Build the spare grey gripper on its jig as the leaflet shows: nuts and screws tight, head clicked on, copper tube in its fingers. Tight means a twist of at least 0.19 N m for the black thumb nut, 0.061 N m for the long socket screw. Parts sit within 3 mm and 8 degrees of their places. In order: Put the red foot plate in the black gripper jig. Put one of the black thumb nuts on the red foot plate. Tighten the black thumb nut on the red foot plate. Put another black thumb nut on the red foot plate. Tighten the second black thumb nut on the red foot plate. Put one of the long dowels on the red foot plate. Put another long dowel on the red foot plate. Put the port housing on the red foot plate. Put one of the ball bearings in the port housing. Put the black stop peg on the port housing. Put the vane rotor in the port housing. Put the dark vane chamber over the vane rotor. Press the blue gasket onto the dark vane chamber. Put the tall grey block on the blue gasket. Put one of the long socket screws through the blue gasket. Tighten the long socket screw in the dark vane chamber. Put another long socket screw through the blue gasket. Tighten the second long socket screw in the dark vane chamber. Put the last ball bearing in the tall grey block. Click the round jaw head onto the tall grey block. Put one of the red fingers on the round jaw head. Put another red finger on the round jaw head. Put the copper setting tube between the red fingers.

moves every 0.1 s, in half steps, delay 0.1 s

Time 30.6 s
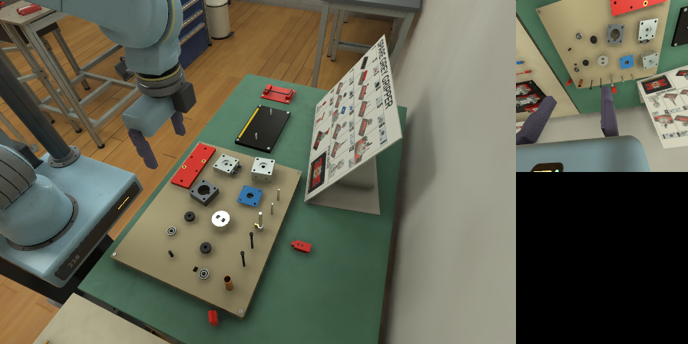C551 R464586343500600500538500592072e385512336

hold
B500504500
B500515500
B500529500
B500541500
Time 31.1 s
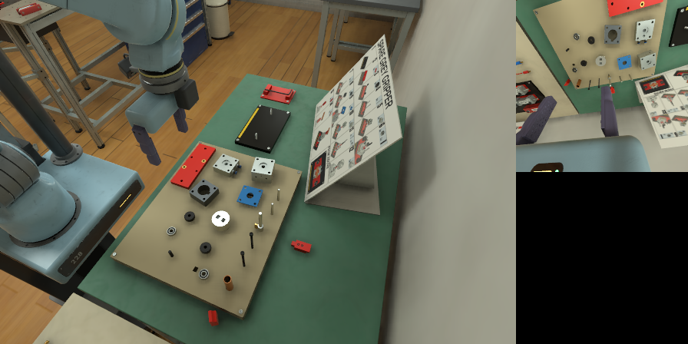C551 R465585347500600500538500592072e386512338

B500551500
B500556500
B500556500
B500553500
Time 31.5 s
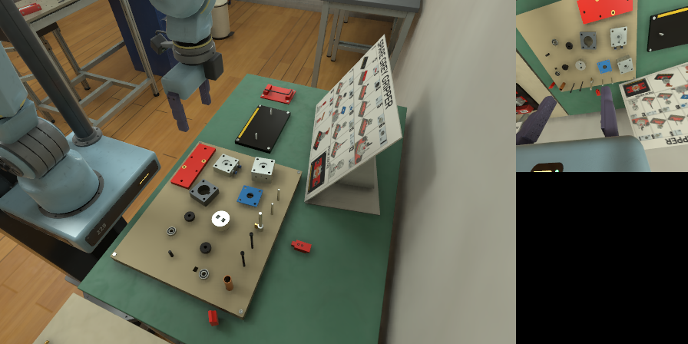C551 R474586368500600500538500592072e394512358

B500546500
B500536500
B500521500
hold
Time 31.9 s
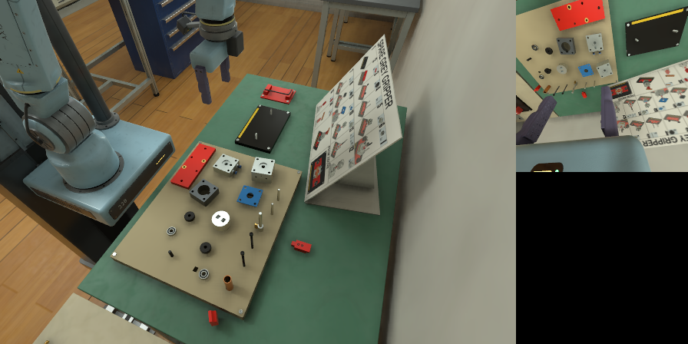C551 R481586386499600500538500592072e402512377

hold
hold
hold
hold
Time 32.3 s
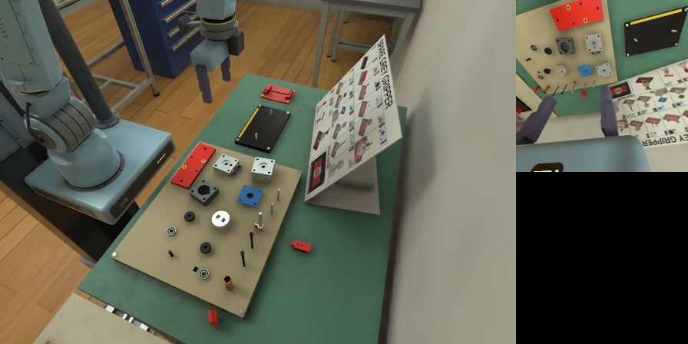C551 R481586385500600500538500592072e403512378

hold
R491510498500516500492
R482524495500534500500
R474546491500548500500
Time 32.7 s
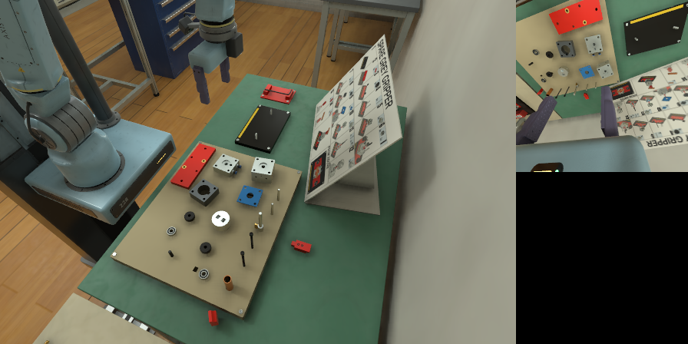C551 R480587385500600500546500589068e402512378

R470564490500560500500
R466574489500566500500
R464576490500568500500
R464574490500568500500
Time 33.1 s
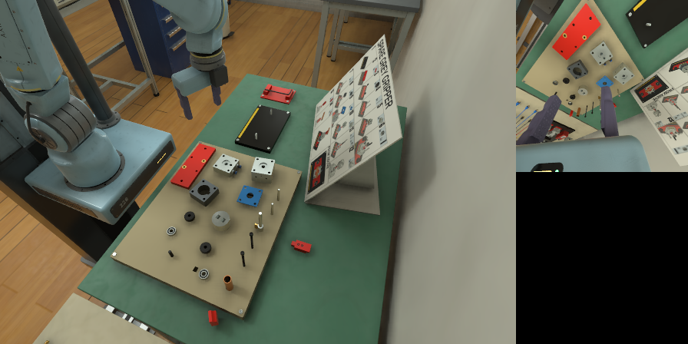C551 R473601383500600500581500559064e401512379

R464576490500568500500
R466574489500566500500
R466576489500568500500
R466574491500566500500
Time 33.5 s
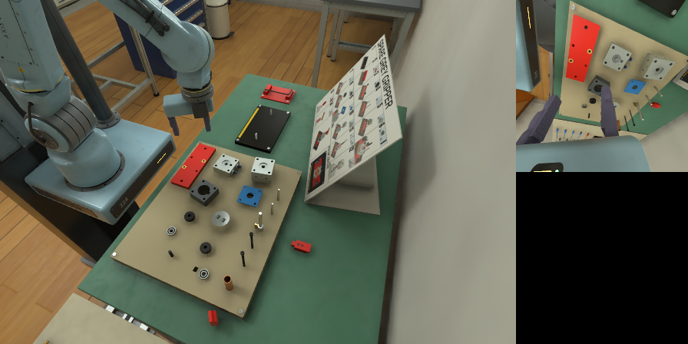C551 R465618381500600500599500512064e403513378

R466574491500564500500
R472572492500554500500
R479568494500540500500
R489554497500522500500
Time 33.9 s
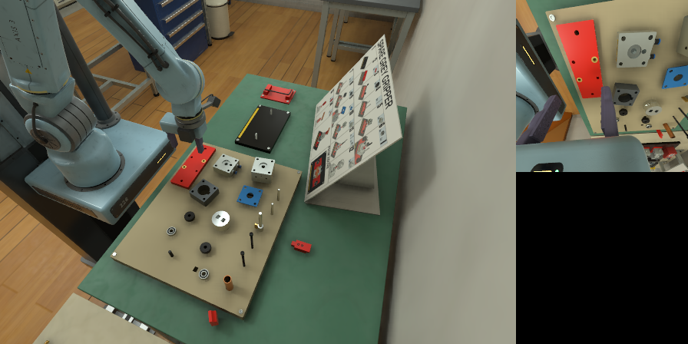C551 R458635379500600500595500468064e412515378

R496536499
R498520501
R500508500
hold
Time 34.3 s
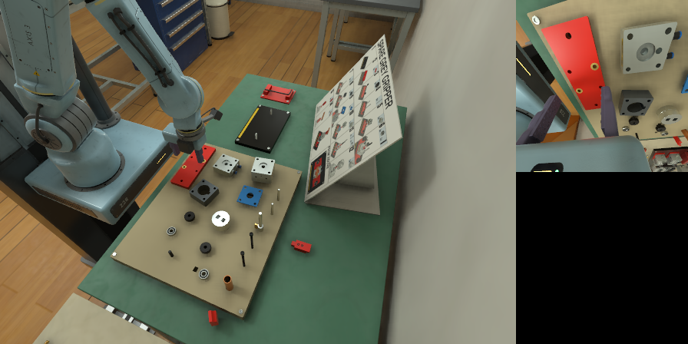C551 R457642379500600500593500462064e419518377

hold
hold
R503522503
R508542506500502500500
R508544506
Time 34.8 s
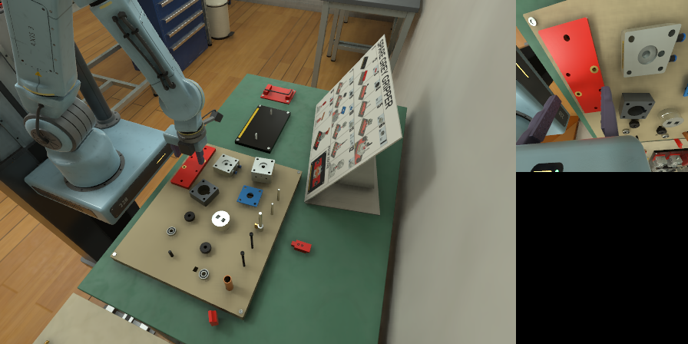C551 R458645379500600500593500462064e422519377

R503530503
R500516500
hold
hold
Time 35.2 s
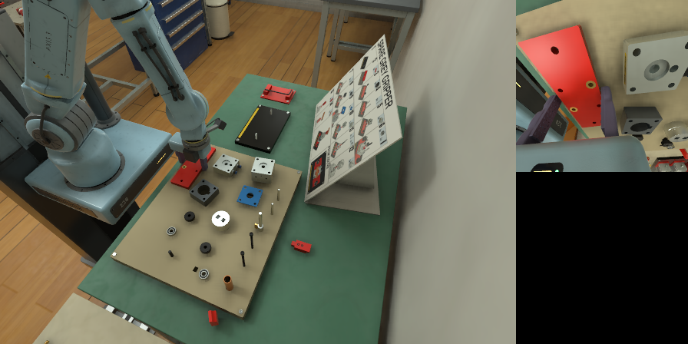C551 R459651380500600500592500461064e430523378

R500500500500500500460
R500500500500500500460
R500500500500500500460
R500500500500500500460
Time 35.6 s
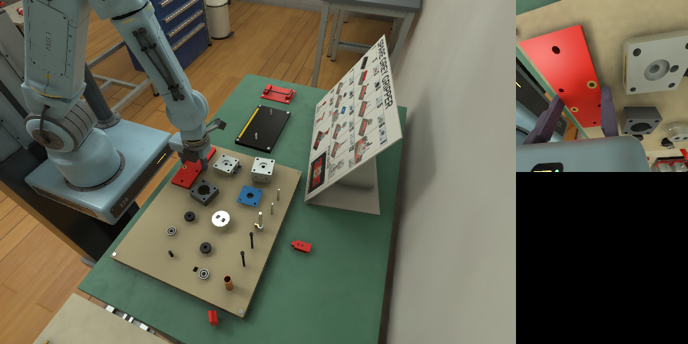C551 R459651380500600500592500461056e430523378

R500500500500500500490
R500500500500500500490
R500500500500500500490
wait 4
R504474507
R512452519
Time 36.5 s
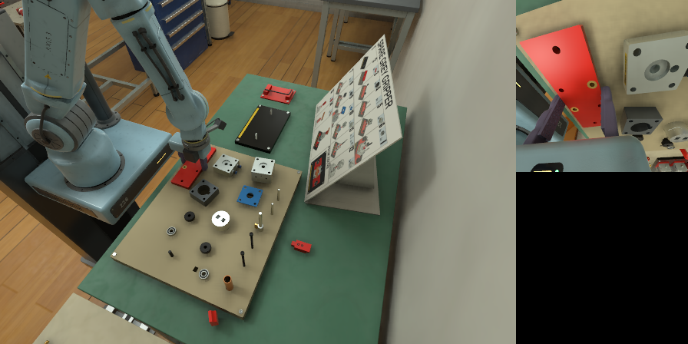C551 R459650380500600500592500461055e430523378

R530456545
R550472569e502500527
R558482581e517510530
R557488579e525514536
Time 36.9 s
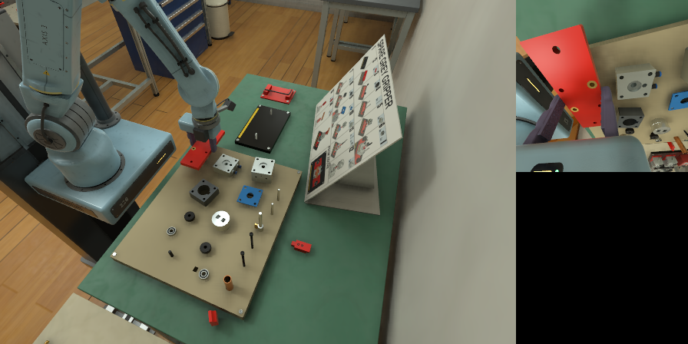C551 R467642391500600500592500461055e425520382

R558492581
R558492583
R559492585502498499500
R558492581
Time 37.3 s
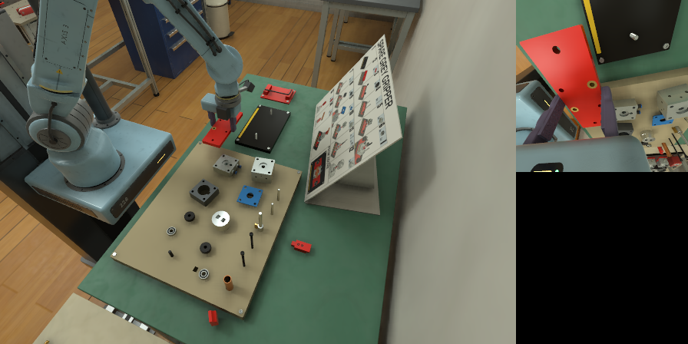C551 R479640410500600500592500462055e431524391

R557492579
R558494581
R553506574
R544520562
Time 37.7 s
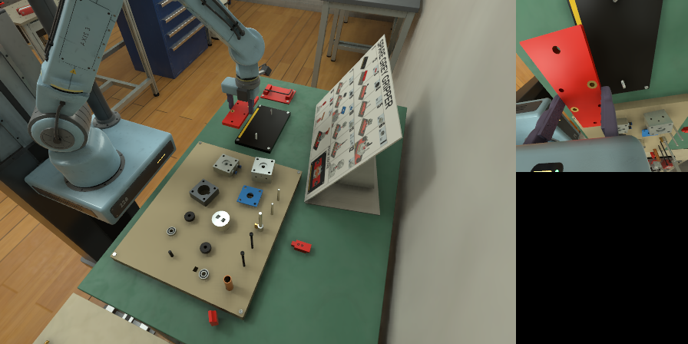C551 R492639427499600500592501462055e438530400

R526528538
R510528514
R502518501
R500508500
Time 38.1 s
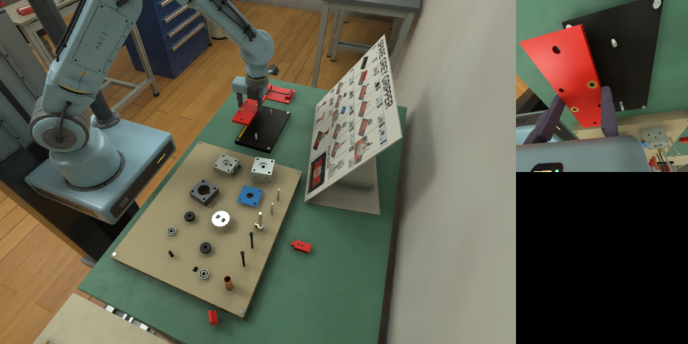C551 R497644434500600500592500462055e444537406

R498502501
hold
R500500500
hold
R503500497
R515502487
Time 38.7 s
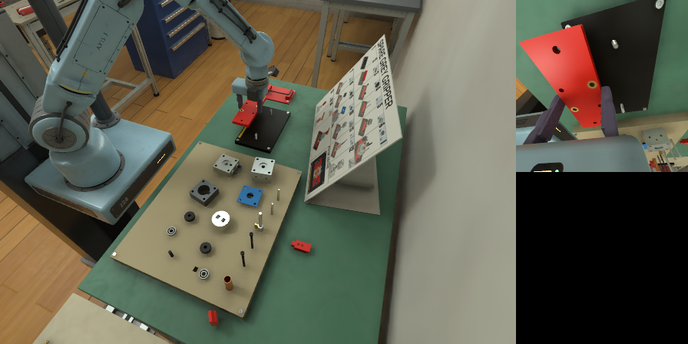C551 R497645434500600501592500462055e444537407

R531506476498500501500e520514484
R542508467
R544510464
R533510471
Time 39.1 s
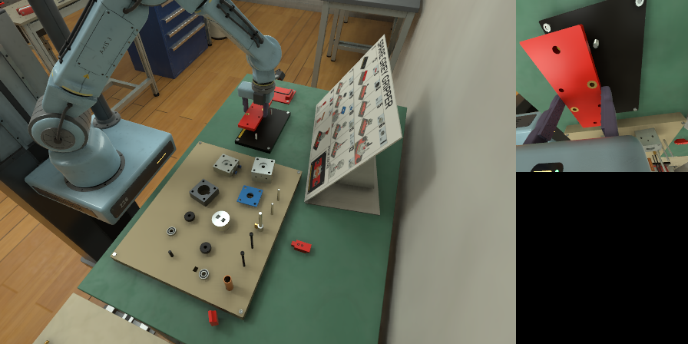C551 R503646430499600500592500462055e448540404

R520512484
R508514493
R501516498
R499512498
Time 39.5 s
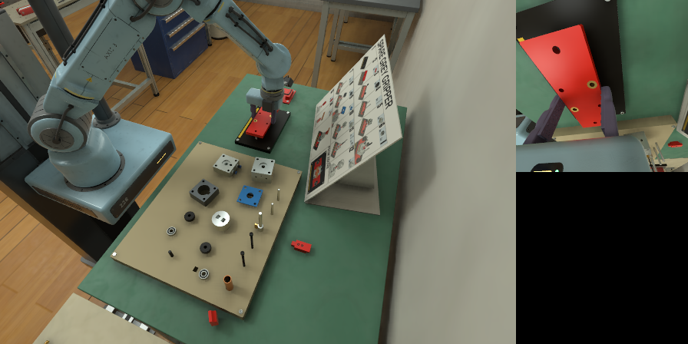C551 R508649426500600500592500462055e452543402

hold
R500500500500500500500
hold
R500500500
R500508500
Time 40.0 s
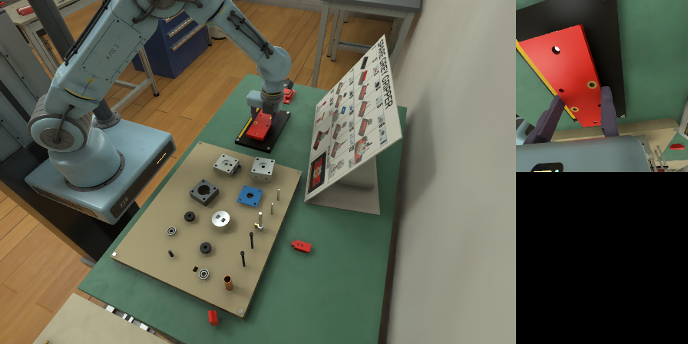C551 R508651426500600500592500461055e453544402

R499518498
R499520498
R500516500
hold
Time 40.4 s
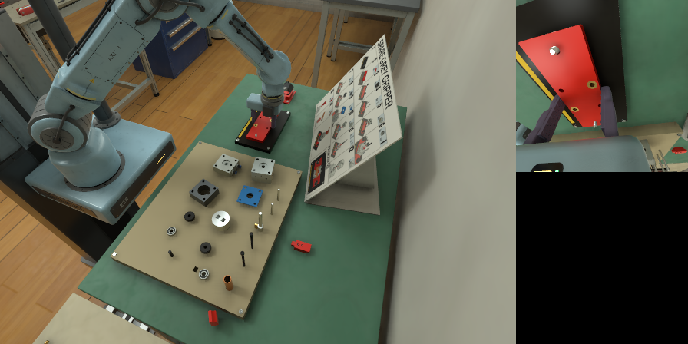C551 R508653426500600500592500461055e454545402

R500504500
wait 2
R500502500
R502500499
hold
R500500500500500500515
R500500500500500500507
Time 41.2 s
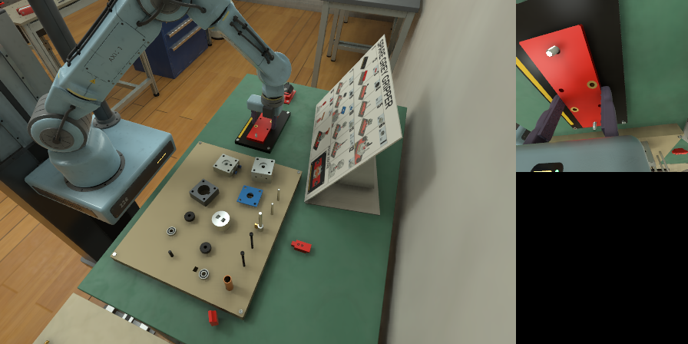C551 R508654425499600500592501461055e454546403

hold
hold
R501496502
R502478499
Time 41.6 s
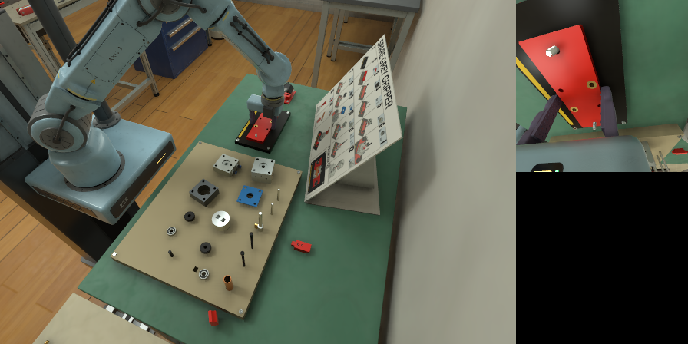C551 R508654425499600500592501461062e454546403

R502460491500496500500
R491458463500476500500
R479466435500456500500
R471474417500444500500
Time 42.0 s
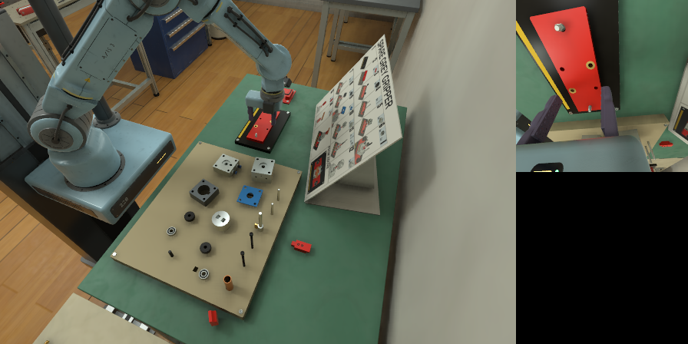C551 R507646420500600500596500473062e451542399

R468478414498438501470
R467480412498436501500e473472424
R467480410500436500500
R465482410500436500500
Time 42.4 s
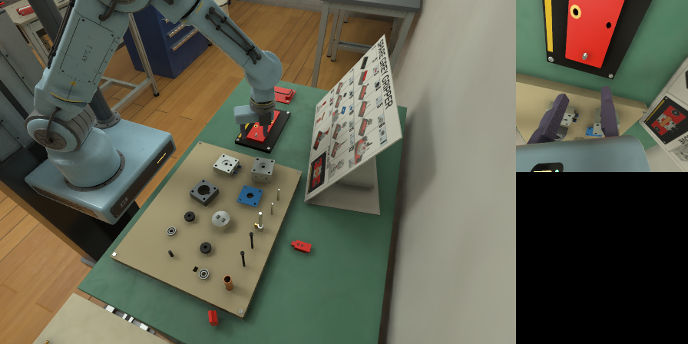C551 R500641401500600500598500521045e445534384

R460482416499436502500
R457482419499438502500
R454482422500438500500
R448480424500436500500
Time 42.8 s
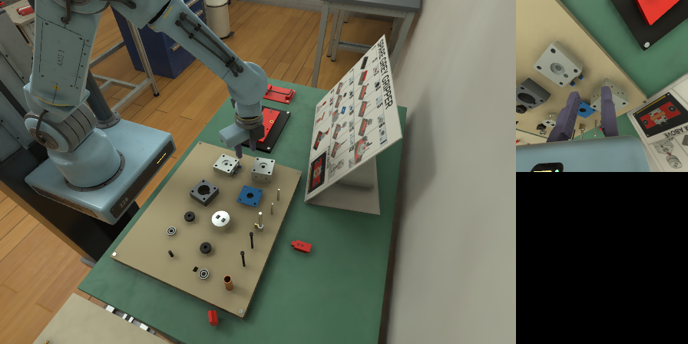C551 R491637382500600500577500564032e437529369

R445480427498436501500
R442482430499436502500
R438482433501436502500e437480456
R432480435500438500500e432480462
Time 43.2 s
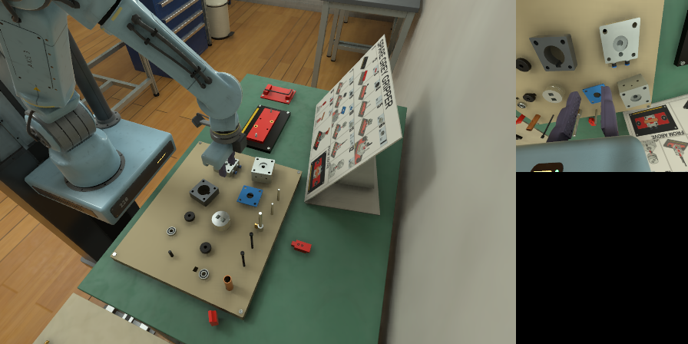C551 R479633366500600500537500593032e424523359

R431480437500438500500
R432484441500436500500
R434492440501436502500
R443506450501444502500
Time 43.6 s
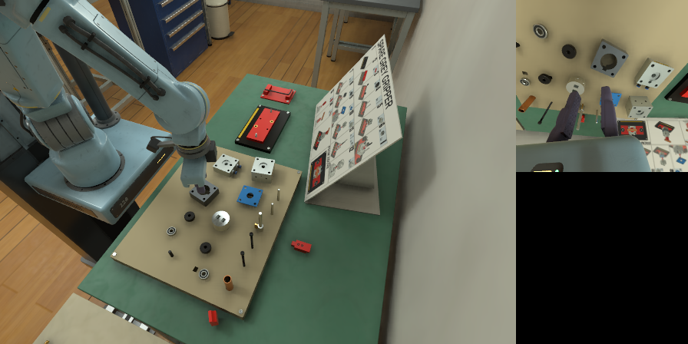C551 R464629352501600500489500599032e409519352

R454526459500452500500
R468552470500470500500
R480568481
R491560492
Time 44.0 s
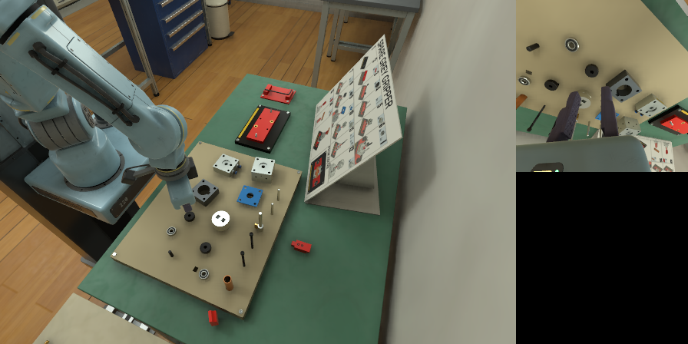C551 R455637344500600501461499592032e404520346

R498538499
R500520500
R500510500498500501500
hold
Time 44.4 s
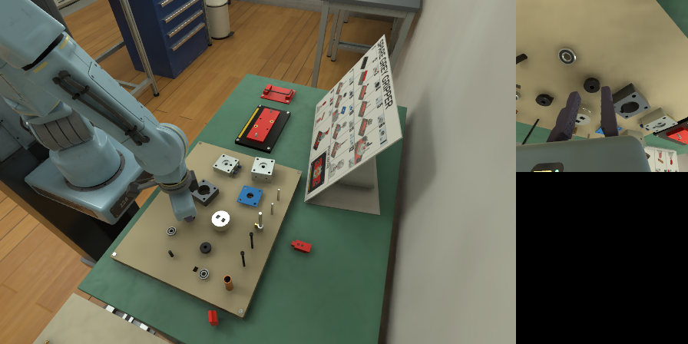C551 R454645343500600501461499592032e411524341

hold
hold
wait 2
R503514497
R505526496
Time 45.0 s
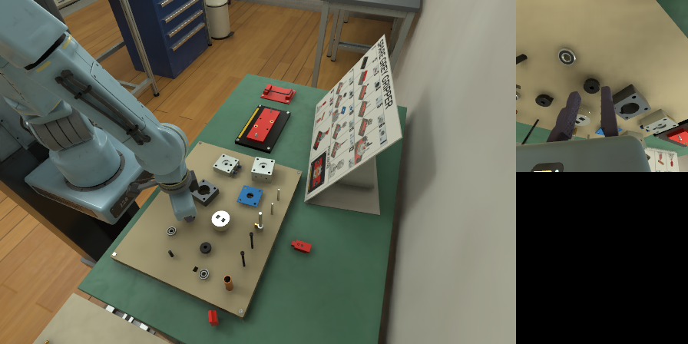C551 R454645343500600500461500592032e411524342

R505526496
R501518498
hold
R500504500
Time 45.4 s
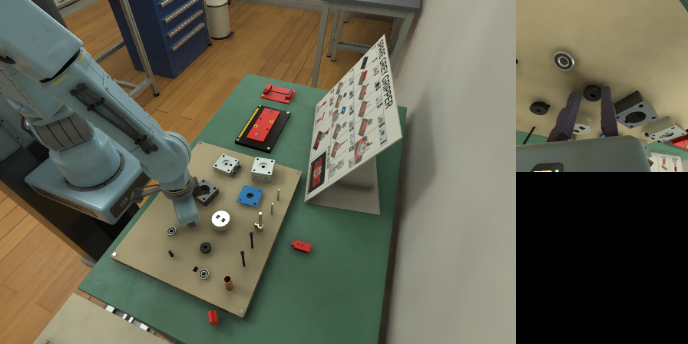C551 R455650343500600500461500592032e416527340

hold
R500500500500500500468
hold
hold
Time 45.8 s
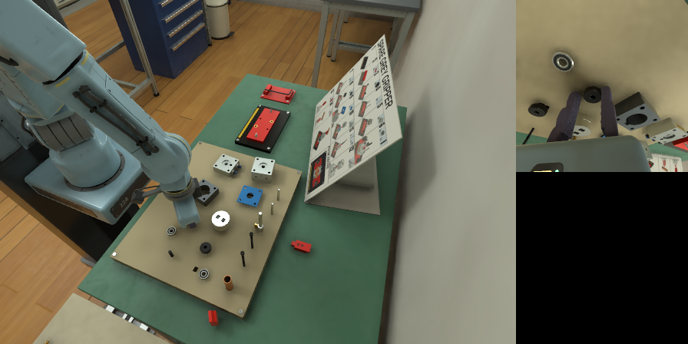C551 R455650343500600500461500592030e416527340

hold
hold
hold
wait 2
R504472505
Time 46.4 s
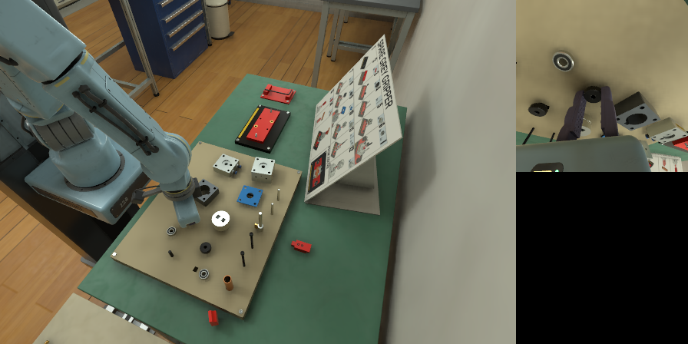C551 R455650343500600500461500592023e416527340

R508444512500496500500
R514442525500476500500
R524458539500454500500e479490508
R529476550500438500500e500502500
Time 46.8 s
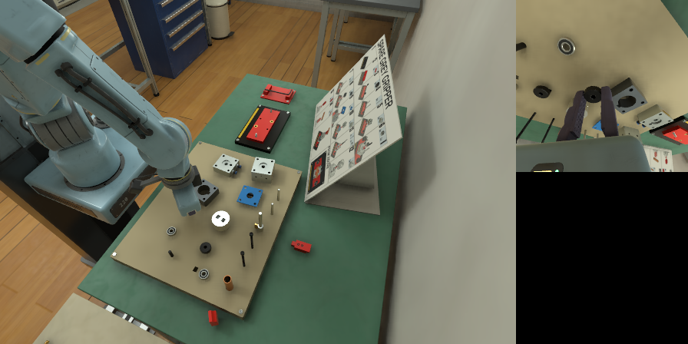C551 R457641345500600500454500589023e410523343

R534488557502432499500
R537496562502428499500
R538500564500430500500
R538500564500430500500
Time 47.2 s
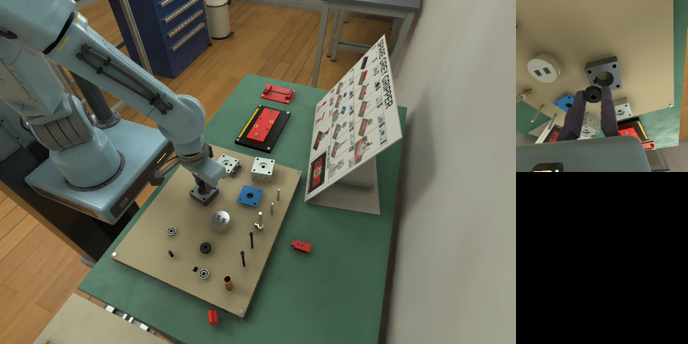C551 R464638358500600500416500555023e413524343

R538502564500430500500
R538502564500428500500
R538500564500430500500
R538500566500428500500
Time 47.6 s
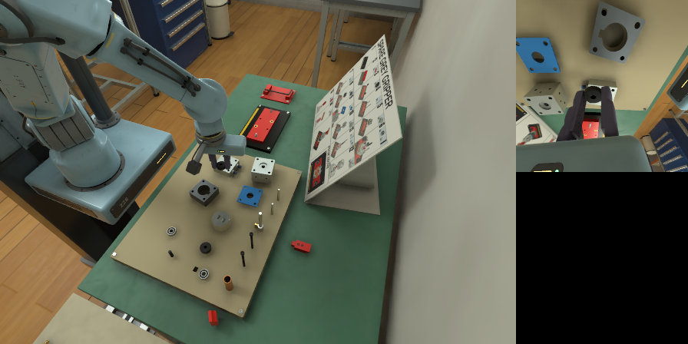C551 R472638372500600500400500504023e423528343

R538500566500428500500
R538500566502428499500
R538500564502430499500e549534504
R538500564500430500500
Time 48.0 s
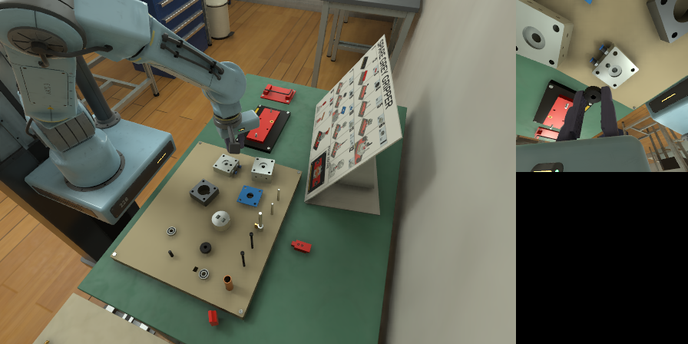C551 R481638386500600500413500451023e433534345

R537500562500430500500
R535500563500430500500
R535502561500430500500
R531514555500438500500
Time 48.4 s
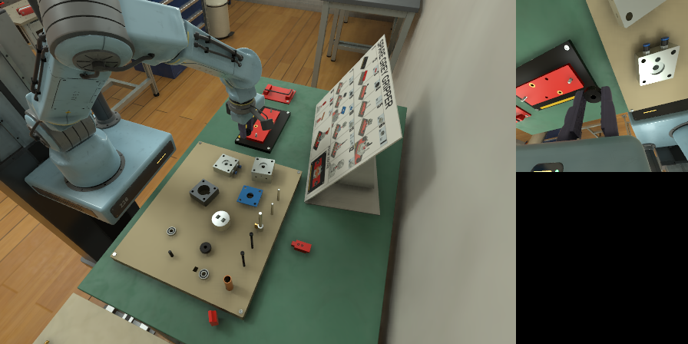C551 R489638400500600500451500413023e444542349

R525524543500450500500
R516530525502470499500
R507532510
R503520503
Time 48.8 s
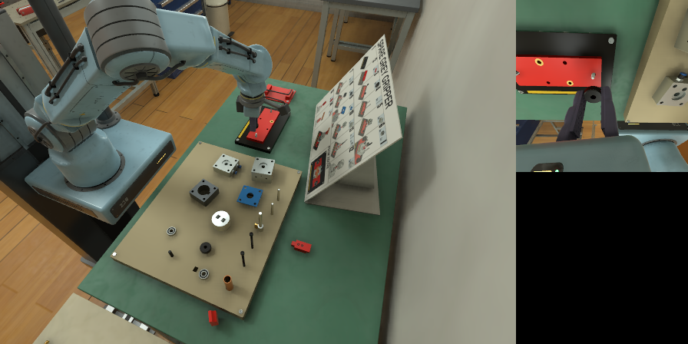C551 R494642410500600500486500401023e453549353

R501508502
hold
hold
hold
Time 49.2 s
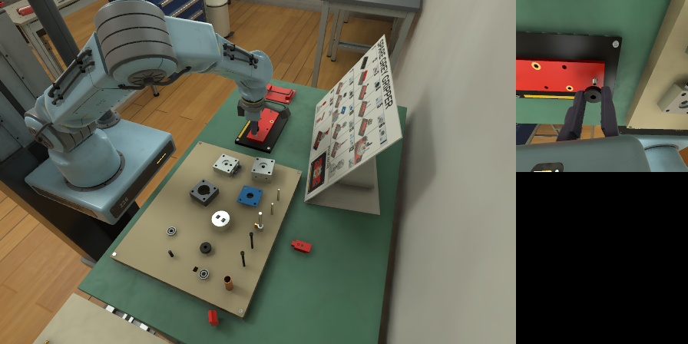C551 R494645410500600501487501401023e455550354

hold
hold
R499500498
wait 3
R502502499
R506504498
R504508499e507512496
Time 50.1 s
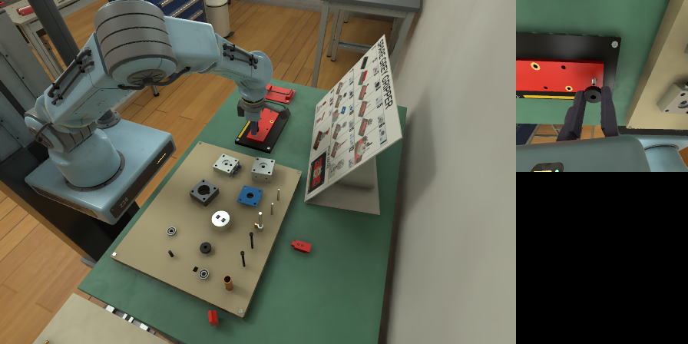C551 R495645410500600501487501401023e455550354

R502508499
R500510500
R500514500
R500514500
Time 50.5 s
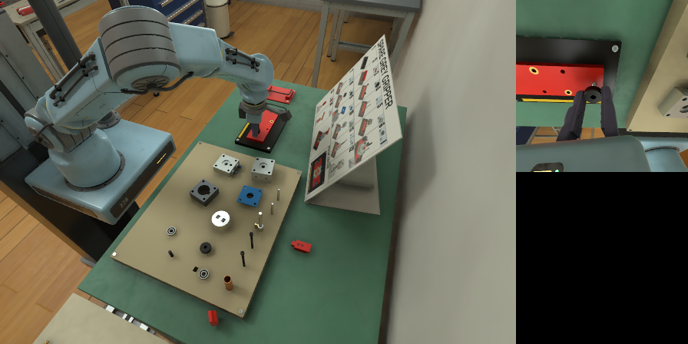C551 R495647410500600501486501401023e456552353

R500512500
hold
R500502500
hold
